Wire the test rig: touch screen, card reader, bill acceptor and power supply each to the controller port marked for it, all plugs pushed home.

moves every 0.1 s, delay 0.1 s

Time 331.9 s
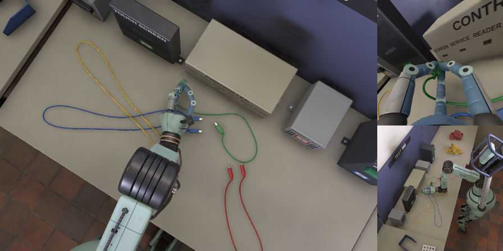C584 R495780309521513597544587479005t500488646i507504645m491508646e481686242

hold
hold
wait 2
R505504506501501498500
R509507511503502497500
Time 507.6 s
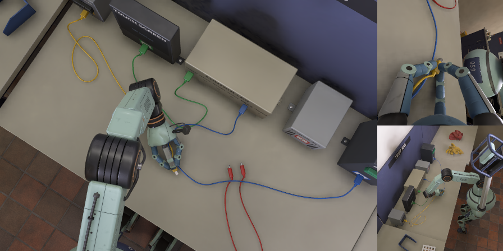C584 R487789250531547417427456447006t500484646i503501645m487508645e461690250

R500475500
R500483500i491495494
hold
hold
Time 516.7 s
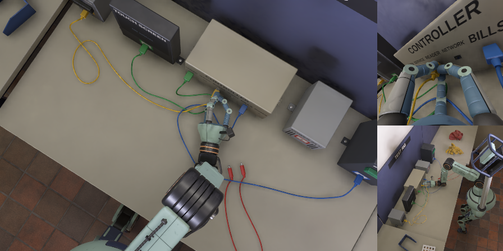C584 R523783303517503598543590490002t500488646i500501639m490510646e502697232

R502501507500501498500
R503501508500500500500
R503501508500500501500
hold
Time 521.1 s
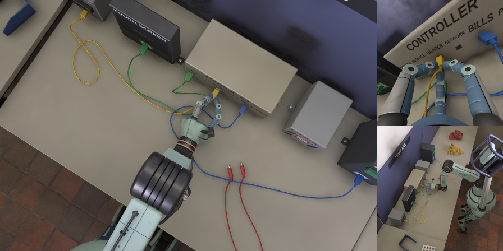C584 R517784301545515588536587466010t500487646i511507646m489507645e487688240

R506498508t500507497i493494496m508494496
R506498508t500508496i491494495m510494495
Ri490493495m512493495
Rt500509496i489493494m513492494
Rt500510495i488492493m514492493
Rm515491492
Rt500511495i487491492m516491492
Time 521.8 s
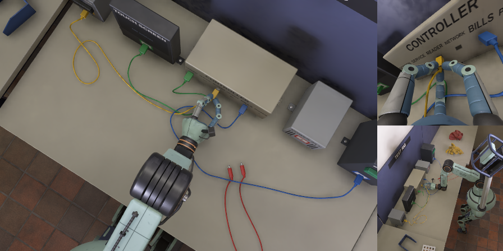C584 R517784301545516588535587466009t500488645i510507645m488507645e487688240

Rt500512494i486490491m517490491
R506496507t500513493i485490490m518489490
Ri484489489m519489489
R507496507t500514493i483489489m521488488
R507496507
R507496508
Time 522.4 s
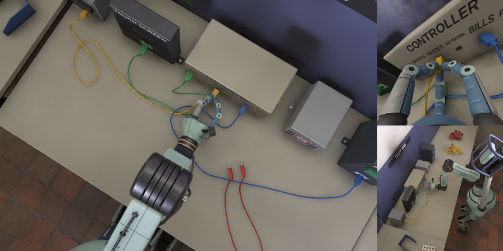C584 R518783301545516588535587466005t500491644i507505643m487506646e487687239

R506498508t500512493i485490489m524487485
R506498509t500513492i484489488m525487484
R506498510
R507498510
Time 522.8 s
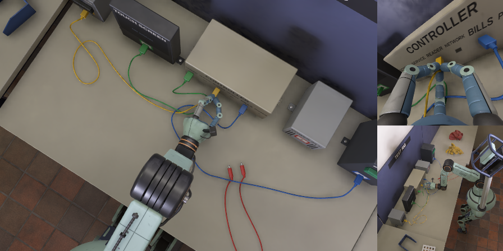C584 R518783301545516588535587466005t500491644i506506644m487507646e487687239

hold
hold
R503499505
R500500501500500500500
R500500501500500500500t500508495i489492492m519490488
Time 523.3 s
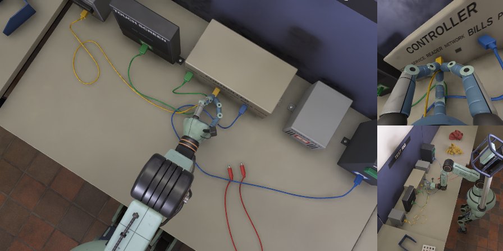C584 R518783301545516588535587466005t500491644i506505644m487506646e488686239

R500500501t500498500i501499499m507497496
Rt500491503i509504503m498503500
Rt500490502i511505503m496504500
Rt500489503i511506504m495504501
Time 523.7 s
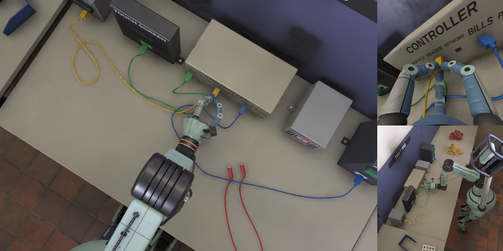C584 R518783302545516588535587466018t500483646i514508646m485509646e487687239

Rt500495501i505503502
Rt500499500i501501500m499501500
R501500498t500501500
R505498489
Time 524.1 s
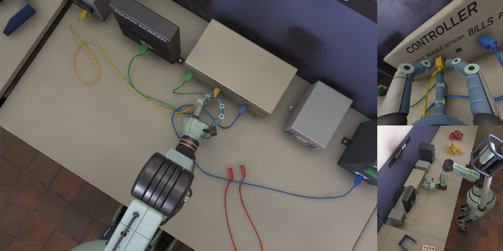C584 R519783301545516588536587466023t500480647i517510646m483510646e488687239

R510495479t500501500
R514486470
R515475466499500500500
R511467465495500503500
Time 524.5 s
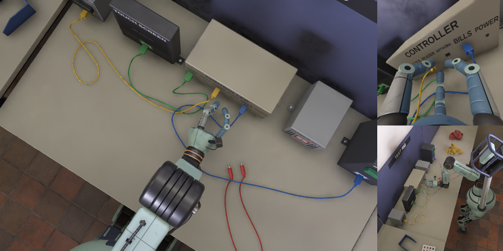C584 R524777289545517588535587466023t500481647i517510646m483510646e494680232

R507464464490500506500m500499500
R504465465488500506500
R504468467488500506500
R503474474490500505500
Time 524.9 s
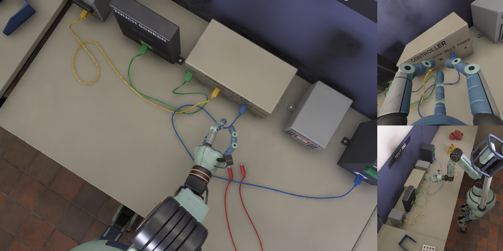C584 R526762274543534584528583452022t500481647i517510646m483509646e490655214

R502482482493500504500
R501490491496500502500
hold
hold
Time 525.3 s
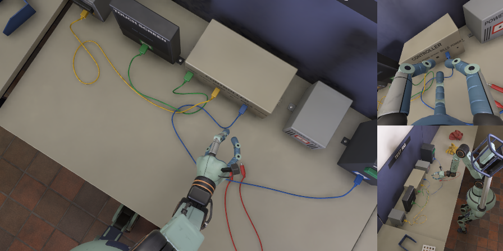C584 R527757269542541581526580446022t500481647i517510646m483509646e486647207

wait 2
R500500500
Rt500497501i503501501m498502501
Rt500482505i516509505m485509505
Rt500463505i535520505m465521505
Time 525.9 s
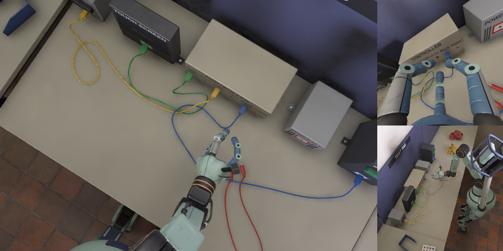C584 R527758269542541581526580446032t500476649i521512648m480512648e486647207

Rt500447499i546527500m453527500
Rt500458495i540523495m460523495
Rt500473494
hold
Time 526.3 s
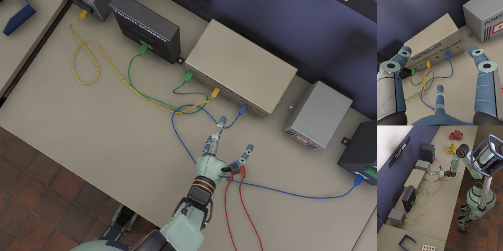C584 R527758269542541581526580446139t500422647i567539648m433539648e486647207

hold
hold
hold
hold
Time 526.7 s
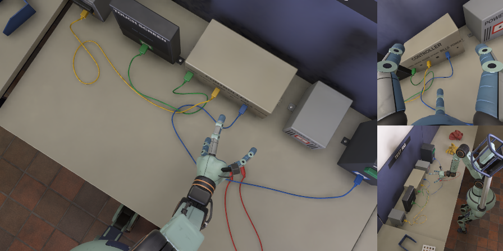C584 R527758269542541581526580446142t500418646i571541646m430541646e486647207

R503502496495501498500t500513500i489494500m511494500
R505504492490502495500
R505505490488503494500t500512500i490494500m510494500
R505506490487503494500t500507500i491494500m509494500
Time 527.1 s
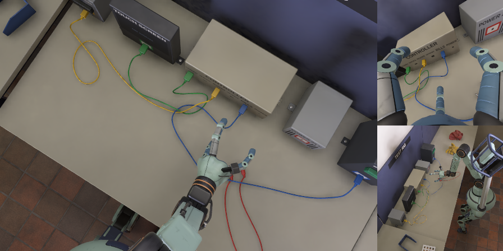C584 R529760265547549574529570435120t500432646i559534647m441534647e484645206

R506506490486502494500t500505500i490494500m510494500
R506506490485502494500t500505500i490494500m510494500
R506506490485502495500t500506500i490494500m510495500
R506505491485502497500t500507500i490494500m510494500
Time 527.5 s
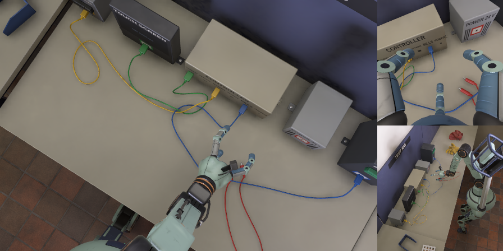C584 R532763261553559560532552421097t500439647i547527647m453527647e481643205

R507505491485501498500t500508500i490494500m510494500
R506505490485501499500t500509500i490494496m510494496
R506505490485501500500t500509500i489494492m510494491
R507505490486501502500t500509500i489494488m512493487
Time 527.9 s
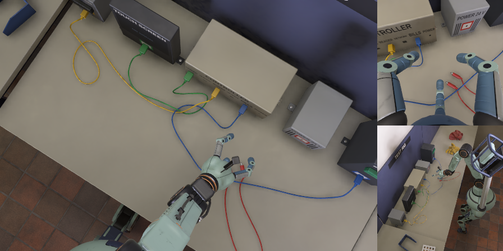C584 R535765256555571545532532411068t500450647i533519641m467519641e478641204

R507506490487500504500t500511497i490494490m510494490
R507505490488500505500t500512492i491495493m509495494
R507505489489500507500t500512489i491495497m508496498
R507506489491500510500t500511489i494497499
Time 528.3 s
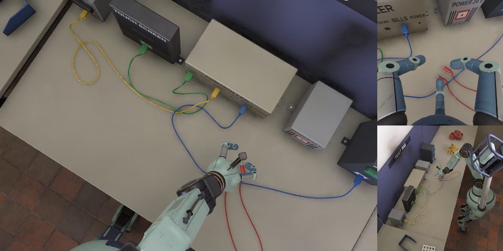C584 R537768252549581533530520407044t500463639i524513633m477513633e478640203

R508507488493499511500t500510494
R510508487494498513500t500508497
R510508486496498514500t500506499
R510508485497499514500t500503500
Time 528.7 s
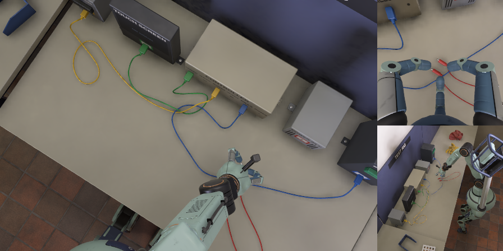C584 R541772245529592526529518406032t500475633i520512633m480512633e483642200

R509507485499498513500t500499500i491495495m509495495
R509508486501498513500t500502500i499500500m500499500
R509507487503498513500i501501501m498501501
R508508487505499513500i504502502m496502502
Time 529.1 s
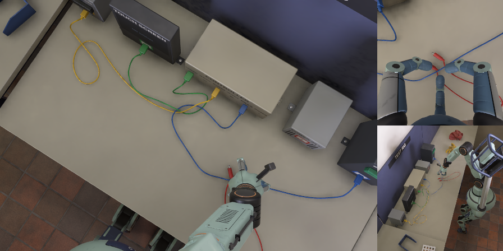C584 R544775240512595528528524407027t500476633i518511632m482510632e491645198

R507509488508499512500
R507512490510498511500
R505515494511498510500
R503517498511498510500
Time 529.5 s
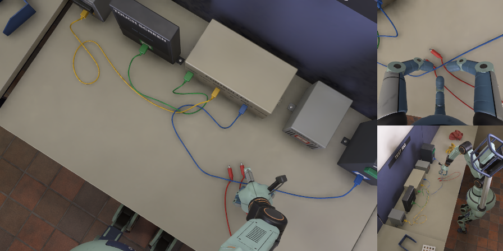C584 R546779237495591541524541412029t500477633i520511632m481511632e502652194

R501518502510498507500
R500518504508498505500
R500513503
R499506501502500501500
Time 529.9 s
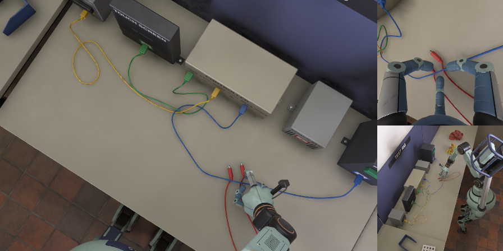C584 R546786238486585551523552418029t500477633i520511632m480511632e510660194

hold
hold
R500500500
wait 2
R498504507500502500500
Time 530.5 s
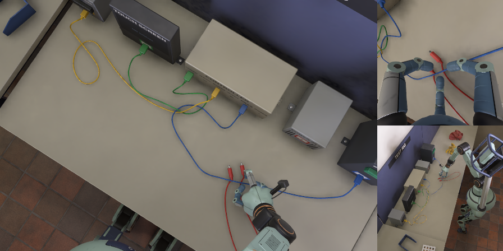C584 R546787239487585552522553418029t500477633i520511632m480511632e511660194

R495509515500503500500
R494513518500503500500
R495515517500503500500
R496514512
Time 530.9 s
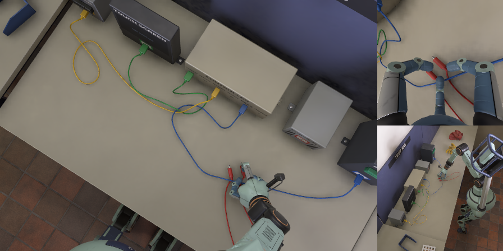C584 R544793246489585552518553417029t500477633i520511632m481511632e511664198

R498511507
R499507504
hold
Rt500506500i496498501m503499501
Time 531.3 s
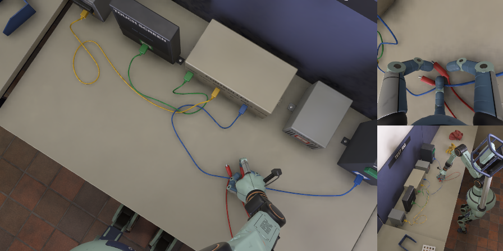C584 R543794247488585552518553417028t500477633i520511632m481510631e512666200

hold
Ri496498500m503499501
Rt500504500i495498500m504500501
Rt500504500i495498500m504500501
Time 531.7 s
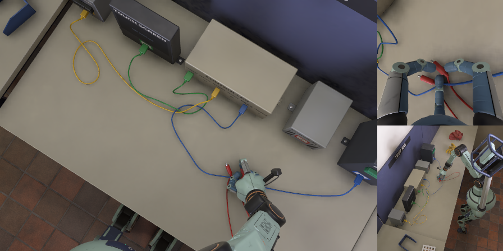C584 R543794247488585552518553417018t500483633i515509632m484507632e512666200

Rt500501500i496498500m504500501
R501502500t500498500i501500500m505499501
Ri501500499m505499500
Rm505499500
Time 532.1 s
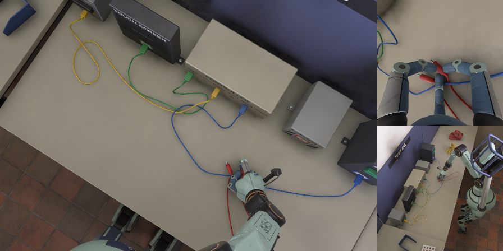C584 R543795247488585552518553417014t500483633i514507633m488505633e512666200

Rt500501499i498500499m502501499
Rt500504498i495498497m504500497
Rt500505497i493497496m506499496
R501500500t500505498i492496496
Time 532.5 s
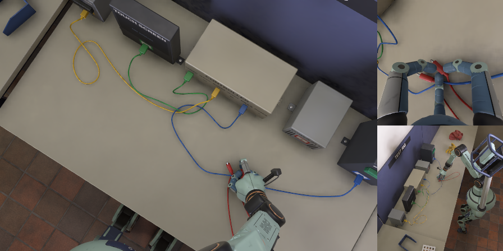C584 R543795247489585552518553417012t500486631i513507632m488504632e512666200

R501493500t500504498m508498495
R501483500t500503499i491496495
R500473500i493497496m508498496
R500468500t500501500
